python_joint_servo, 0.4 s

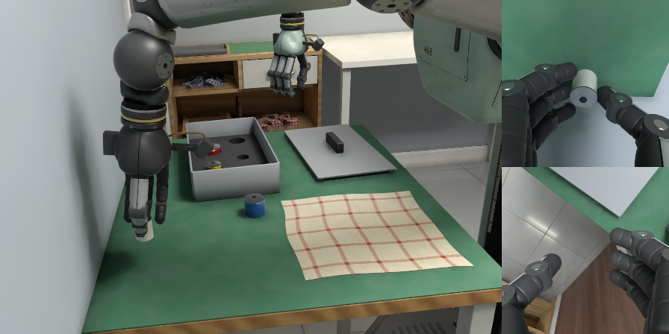R joints 150 66 -136 138 -82 21 112, 363 -329 114, 0 0 -100, 75 66 0, 46, tips 0 -33 145, 23 31 146, 0 31 146, -23 31 146. L joints 112 25 -122 64 -72 23 36, 697 258 91, 14 -1 -99, 6 100 0, 22, tips 0 19 145, 23 -17 146, 0 -21 148, -23 -16 146. Torso joints 605. Base. Camera 592 906 449, -8 -91 -41, -99 11 -4
right.servo_j([2.615, 1.150, -2.380, 2.400, -1.423, 0.374, 1.961])
right.gripper.move(0.046)
right.move_thumb(0.000, -0.033, 0.145)
right.move_index(0.023, 0.031, 0.146)
right.move_middle(0.000, 0.031, 0.146)
right.move_ring(-0.023, 0.031, 0.146)
left.servo_j([1.954, 0.435, -2.125, 1.119, -1.248, 0.396, 0.629])
left.gripper.move(0.022)
left.move_thumb(0.000, 0.019, 0.145)
left.move_index(0.023, -0.017, 0.146)
left.move_middle(0.000, -0.021, 0.148)
left.move_ring(-0.023, -0.016, 0.146)
torso.move(0.605)
base.move(0.000, 0.000, 0.000)

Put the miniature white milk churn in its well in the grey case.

right.servo_j([2.614, 1.150, -2.381, 2.399, -1.422, 0.373, 1.960])
right.gripper.move(0.047)
right.move_index(0.023, 0.031, 0.147)
right.move_middle(0.000, 0.031, 0.147)
right.move_ring(-0.023, 0.031, 0.147)
left.servo_j([2.015, 0.393, -2.057, 1.356, -1.265, 0.356, 0.891])
left.gripper.move(0.007)
left.move_index(0.023, -0.018, 0.146)
left.move_middle(0.000, -0.016, 0.147)
left.move_ring(-0.023, -0.018, 0.146)
base.move(0.000, 0.000, 0.001)
